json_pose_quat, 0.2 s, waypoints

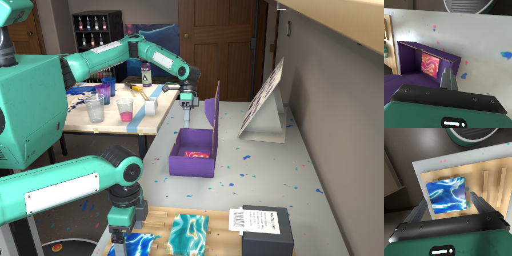R 521 -330 45, 0 -1 -100, 0 100 -1, 110. L 570 257 87, 0 -47 -88, -2 88 -47, 0. Base. Camera 748 -879 598, -12 90 -41, 99 13 -2
{"right": {"position": [0.521, -0.330, 0.045], "rotation": [0.001, 0.001, -1.000, 0.003], "gripper": 0.110}, "left": {"position": [0.570, 0.257, 0.087], "rotation": [0.000, -0.009, 0.970, -0.241], "gripper": 0.000}, "base": [0.000, 0.000, 0.000]}

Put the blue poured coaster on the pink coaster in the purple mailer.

{"right": {"position": [0.520, -0.330, 0.033], "rotation": [-0.001, -0.001, -1.000, 0.001]}, "left": {"position": [0.570, 0.258, 0.081], "rotation": [-0.001, -0.010, 0.971, -0.240]}}
